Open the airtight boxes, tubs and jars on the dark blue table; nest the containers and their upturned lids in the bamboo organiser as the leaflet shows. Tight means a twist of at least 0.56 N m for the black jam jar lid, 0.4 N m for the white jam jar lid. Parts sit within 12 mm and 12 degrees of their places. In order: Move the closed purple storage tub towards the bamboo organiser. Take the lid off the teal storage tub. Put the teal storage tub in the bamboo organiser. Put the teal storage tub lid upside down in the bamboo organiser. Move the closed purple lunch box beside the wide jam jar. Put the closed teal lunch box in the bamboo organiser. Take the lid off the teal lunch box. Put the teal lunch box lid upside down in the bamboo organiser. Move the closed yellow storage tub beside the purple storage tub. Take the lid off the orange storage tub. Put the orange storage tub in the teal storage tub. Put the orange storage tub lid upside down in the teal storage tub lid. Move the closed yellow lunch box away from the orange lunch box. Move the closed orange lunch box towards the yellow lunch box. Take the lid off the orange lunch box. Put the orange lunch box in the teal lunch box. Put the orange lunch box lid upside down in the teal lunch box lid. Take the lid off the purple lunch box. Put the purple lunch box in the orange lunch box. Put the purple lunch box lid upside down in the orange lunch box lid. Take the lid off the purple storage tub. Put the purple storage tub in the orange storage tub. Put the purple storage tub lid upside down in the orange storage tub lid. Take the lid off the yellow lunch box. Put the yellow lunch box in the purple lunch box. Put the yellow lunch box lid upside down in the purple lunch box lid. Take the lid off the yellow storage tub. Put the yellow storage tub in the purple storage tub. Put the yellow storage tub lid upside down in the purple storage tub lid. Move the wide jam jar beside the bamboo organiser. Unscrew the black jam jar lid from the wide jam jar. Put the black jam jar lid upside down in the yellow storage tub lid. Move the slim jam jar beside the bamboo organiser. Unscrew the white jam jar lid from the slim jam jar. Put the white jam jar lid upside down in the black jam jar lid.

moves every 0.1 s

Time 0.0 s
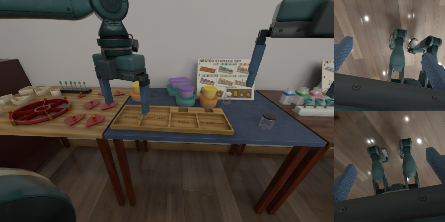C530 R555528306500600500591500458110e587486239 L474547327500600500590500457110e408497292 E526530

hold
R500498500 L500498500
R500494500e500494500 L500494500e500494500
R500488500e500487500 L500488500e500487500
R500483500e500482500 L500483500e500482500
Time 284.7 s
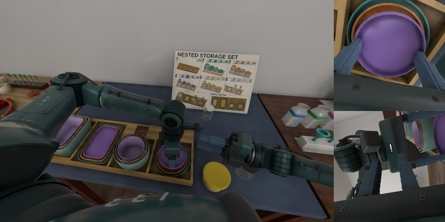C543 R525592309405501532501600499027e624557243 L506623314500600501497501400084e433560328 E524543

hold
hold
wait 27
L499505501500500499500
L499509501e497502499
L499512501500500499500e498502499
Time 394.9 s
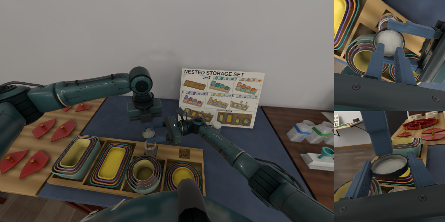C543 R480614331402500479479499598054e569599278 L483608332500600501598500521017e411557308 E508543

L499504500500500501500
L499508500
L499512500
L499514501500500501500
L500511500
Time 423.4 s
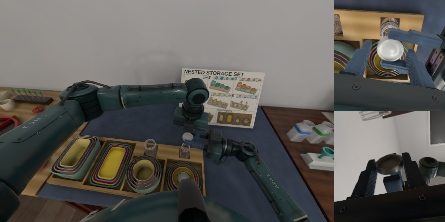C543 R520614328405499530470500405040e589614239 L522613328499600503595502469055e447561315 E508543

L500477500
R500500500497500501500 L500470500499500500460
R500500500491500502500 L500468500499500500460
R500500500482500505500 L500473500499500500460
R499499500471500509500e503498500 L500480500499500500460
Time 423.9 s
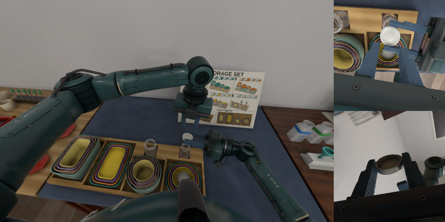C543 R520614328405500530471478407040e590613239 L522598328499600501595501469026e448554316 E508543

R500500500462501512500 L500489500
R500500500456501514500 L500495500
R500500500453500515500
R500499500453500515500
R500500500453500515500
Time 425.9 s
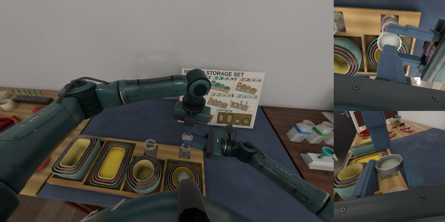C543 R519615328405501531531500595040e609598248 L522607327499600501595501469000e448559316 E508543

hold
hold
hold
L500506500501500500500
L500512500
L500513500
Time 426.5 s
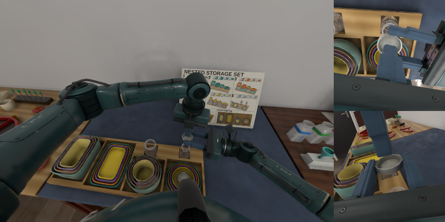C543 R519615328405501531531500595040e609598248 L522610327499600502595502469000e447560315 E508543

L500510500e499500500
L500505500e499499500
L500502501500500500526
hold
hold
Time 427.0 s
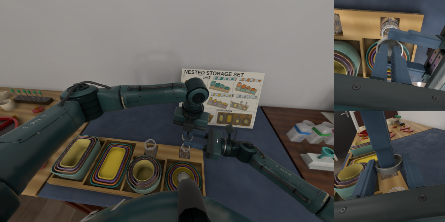C543 R519615328405500531531500595040e609598248 L522614328499600502595501469012e447561315 E508543

hold
hold
hold
hold
hold
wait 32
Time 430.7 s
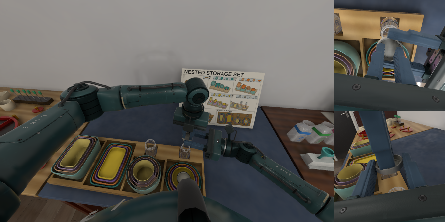C543 R520615328405500531531500595040e609598248 L522613328499600502595501469016e447561315 E508543

hold
R500499500500500501500 L500500500
hold
hold
hold
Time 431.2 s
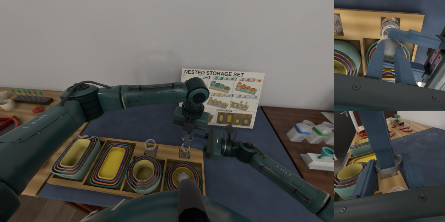C543 R520615329405501531531500595040e609598248 L521613328498600502595503469025e448561315 E508543

hold
hold
R497499500
hold
hold
L503501498500500499475
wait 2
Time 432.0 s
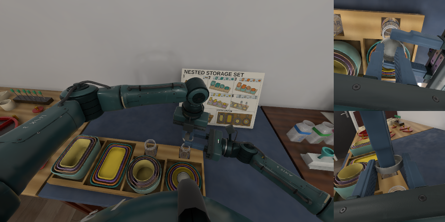C543 R520615328405500531531500595040e609598248 L522613328498600502595502469014e448561315 E508543

hold
L500500500
hold
L499497500
L499492500
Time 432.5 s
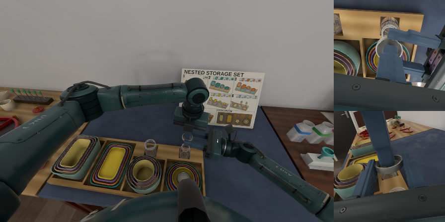C543 R519615328405500531531500595040e609599248 L522613327499600502595502469000e447561315 E508543

L500489501
L500489500
L500492500
L500496500
hold
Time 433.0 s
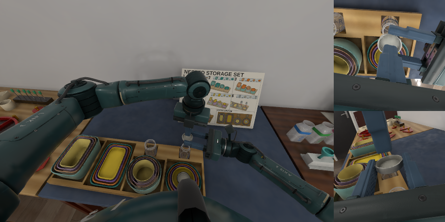C543 R519615328405500531531500595040e609599248 L522608328499600502595502469000e447559316 E508543

hold
L500505500499500496500
L500511499498500493500
L500512499498500494500
L501509500
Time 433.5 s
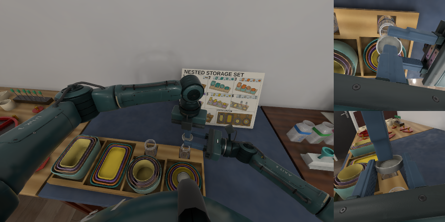C543 R520615328405500531531500595040e609598248 L522612327506600500595494469000e444562315 E508543

L500506500
L500503500500500500526
hold
hold
hold
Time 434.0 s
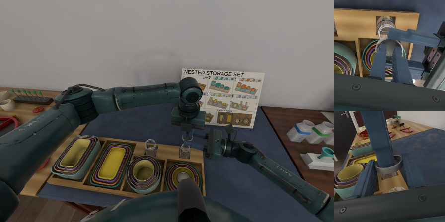C543 R520615328405500531531500595040e609598248 L522614327507600500595493469012e444563315 E508543

hold
hold
hold
L500501500500501500500
hold
hold
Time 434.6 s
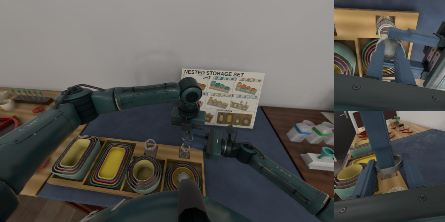C543 R520615328405500531531500595040e609599247 L522614327507600499595493469016e443563315 E508543

hold
hold
hold
hold
hold
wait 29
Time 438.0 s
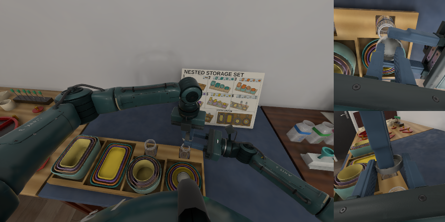C543 R519615328405500531531500595040e609599248 L523613327508600499595492468025e443563315 E508543

hold
hold
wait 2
L497501502500500501475
hold
hold
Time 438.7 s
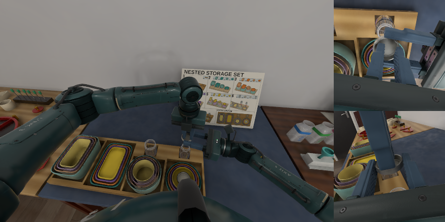C543 R519615328405500531531500595040e609599248 L522613327508600499595492468012e444563315 E508543

hold
hold
hold
L500497500
L500492500
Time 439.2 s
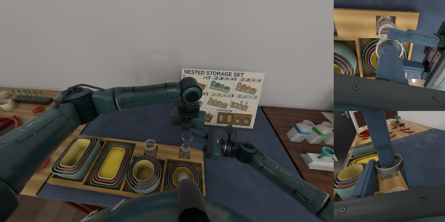C543 R519615328405500531531500595040e609599248 L522613327507600499595493468000e444563315 E508543

L500489499
L500488499
L500491500
hold
hold
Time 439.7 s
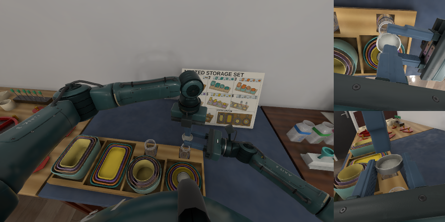C543 R519615328405500531531500595040e609599248 L522608327507600499595493468000e444561315 E508543

hold
L501506500502500503500
L501511500504500505500
L500512501503500504500
L500510501501500503500
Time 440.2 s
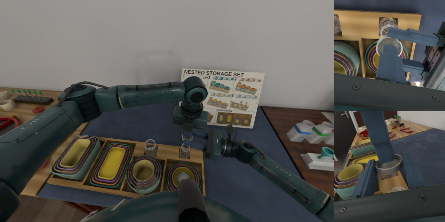C543 R519615328405500531531500595040e609599248 L522613328501600503595500468000e446561315 E508543

L500505500
L500502499500500500526
hold
L500501500
hold
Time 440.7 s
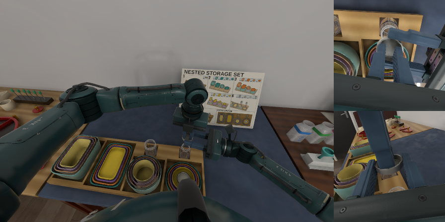C543 R520615328405500531531500595040e609598248 L522614328501600503595500469015e447562315 E508543

hold
hold
hold
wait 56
R500500500500499500516
hold
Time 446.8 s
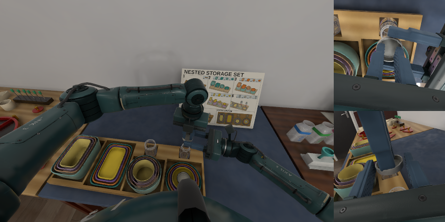C543 R520615328405500531531500595051e609598248 L522614327501600503595500469016e447562315 E508543

R500500500500500500500
hold
R503500500
R509500498
R518500494
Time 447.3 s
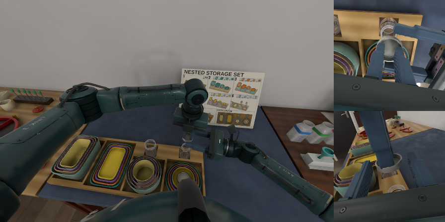C543 R522614328405500531531500595056e610598247 L522614327501600503595500468016e447562315 E508543

R529500490
R534500489 L500501498
R528500491e511495485 L499506492
R518500494e506498489 L497513484e496505499
R508500497 L496521473e494508498
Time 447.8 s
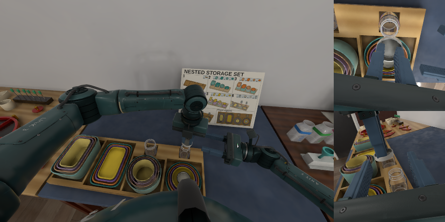C543 R536614323405500531531500595056e616594239 L521618322501600503595500469017e446563315 E508543

L495528464e495516495
R500500500 L494535459499500501500
L494537460
L496534467
L497528478
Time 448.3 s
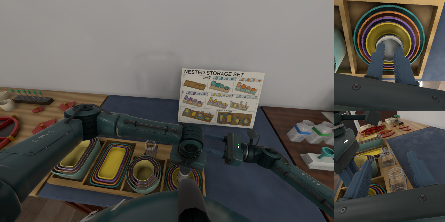C543 R536614323405500531531500595056e616594239 L518637303500600503595501468017e444574311 E508543

L499518488
L500510495
hold
hold
hold
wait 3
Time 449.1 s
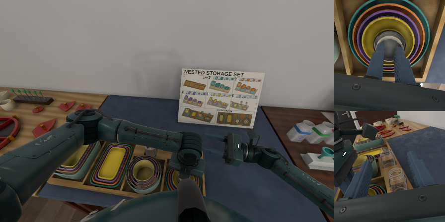C543 R536614323405500531531500595056e616594239 L518640301500600502595501468017e444578309 E508543

hold
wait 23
L499506500499500500500
L499511500
L499512500
L500509500500500500492
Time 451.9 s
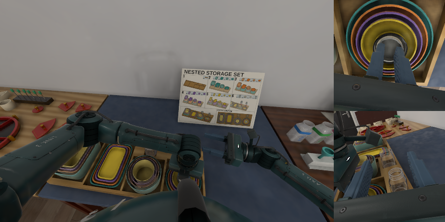C543 R536614323405500531531500595056e616594239 L518644301500600502595501468017e444579308 E508543

L500505500500500500492
L500501500500500500494
hold
hold
hold
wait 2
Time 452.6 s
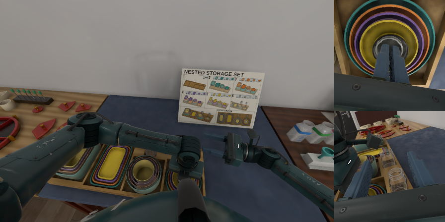C543 R536614323405500531531500595056e616594239 L518645301500600501595501468004e444580308 E508543

R507496497500503500504 L499495500
R516492494500506500500 L498489501
R527486489500511500500 L493480502e493488506
R537480486500515500500 L486474504500500500540e486484507
R540478484500516500500 L479473506500500500540e479484505
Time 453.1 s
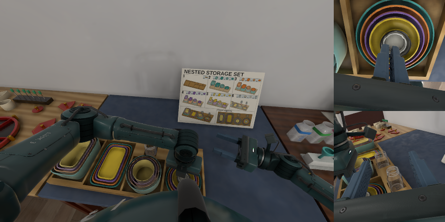C543 R548608319411501546546500589060e624587226 L515637302500600502595501468004e440575310 E508543

R540479484500515501500 L473475507500500501540
R538481485501515501500 L470477508500500501540
R533483487501513500500 L468481509499500500537
R530484488500512500500 L466483510
R527485490500511500500 L461483511
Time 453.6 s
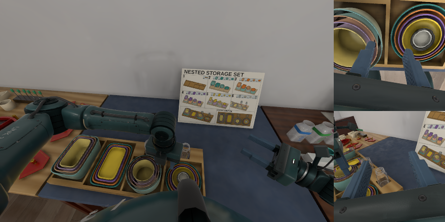C543 R568598311426501568568500574060e630571207 L498625306500600501595500468050e422568310 E508543

R522489492501508500500 L454481513
R516493494501506501500 L448481514e451479481
R508496497 L447481515e452477477
L447480515500500501500
R500500501 L447480515
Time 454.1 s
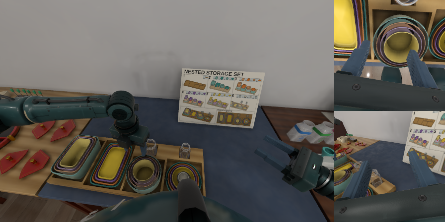C543 R575594308433501574574500567060e629567199 L470614314500600501595501468060e396556298 E508543

L450481514
L455484512
L463487510
L475491507
L486494505
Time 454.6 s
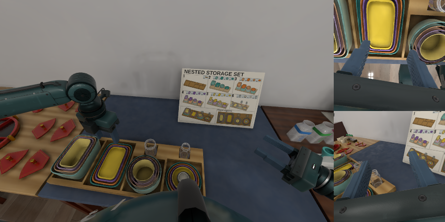C543 R575594308433500574574500567060e629568199 L448606320500600501595500468060e382550283 E508543

L494498502
hold
L500500500
hold
hold
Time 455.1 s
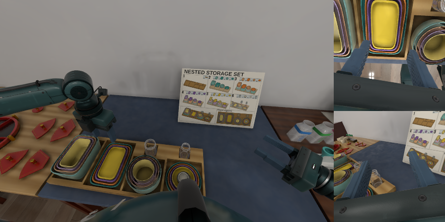C543 R575594308433500574574500567060e629568199 L446605320499600500595501468060e381550282 E508543

hold
hold
hold
hold
hold
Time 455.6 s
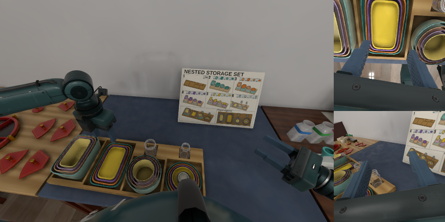C543 R575594308433500574574500567060e629568199 L446605320499600501595501468060e381550282 E508543

done
